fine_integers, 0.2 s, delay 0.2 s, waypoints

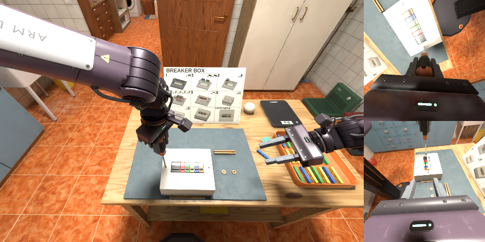R 380 -263 232, 1 86 -51, 100 -1 1, 46. L 402 69 238, 0 -1 -100, -85 52 0, 33. Base. Camera 133 -2 651, 67 1 -74, 1 -100 0
38031,-26271,23237,-16012,-15873,-9190,4627,40218,6889,23825,15300,-27361,100,3259,0,0,0

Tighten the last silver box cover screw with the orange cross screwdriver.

38020,-26219,23252,-16005,-15890,-9161,4627,40218,6889,24225,15962,-26983,75,49,-30,-15,3
